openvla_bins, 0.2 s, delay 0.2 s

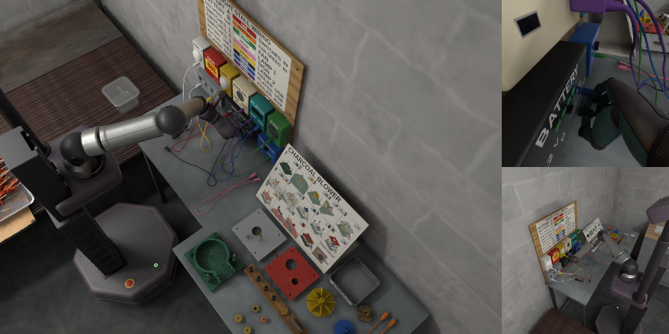R -52 -163 1933, 44 12 89, 58 71 -39, 4, tips 14 34 106, 18 60 109, 6 45 63, -10 43 56, -22 42 51. Base. Camera 1634, 1 -50 -87

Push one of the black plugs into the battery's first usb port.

129 127 129 128 128 128 0 128 130 126 128 127 127 128 128 128 128 128 128 128 128 128 128 128 128
